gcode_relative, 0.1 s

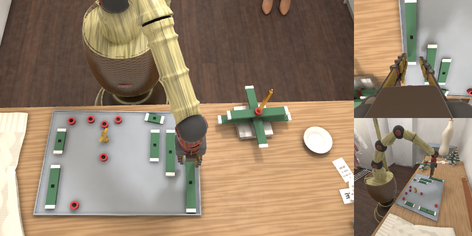R 637 265 72, 0 5 -100, 0 -100 -5, 38. Base. Camera 954 174 1080, -43 5 -90, 3 100 4

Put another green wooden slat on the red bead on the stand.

G91 G1 X0.9 Y1.2 Z-4.1 A0.0 B0.0 C-0.5 S37.7
